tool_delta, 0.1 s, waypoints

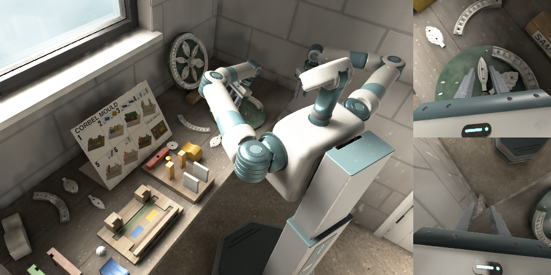R 590 1029 1387, 0 100 0, -97 0 -26, 41. L 184 1075 1274, -38 90 -20, -46 0 89, 41. Base. Camera 1116, 5 71 70, 100 -7 0

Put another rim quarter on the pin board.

R500500500501500499500 L546496489520489452504 B500500500
